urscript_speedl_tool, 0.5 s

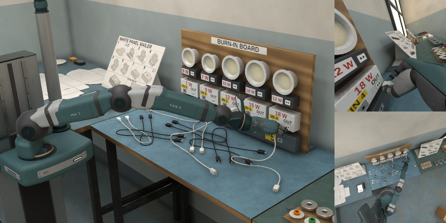R 381 692 1477, 69 47 55, 64 -4 -77, 4, tips 16 33 124, 16 60 125, 7 46 62. Base. Camera 802, -2 38 93, 100 5 0

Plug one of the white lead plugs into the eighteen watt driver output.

speedl(in_tool([0.009, -0.001, 0.009, 0.01, 0.00, 0.00]), a=5)
rq_move(255)
set_thumb([0.000, 0.000, 0.000])
set_index([0.000, 0.000, 0.000])
set_middle([0.000, 0.000, 0.000])
set_base([0.000, 0.000, 0.000])
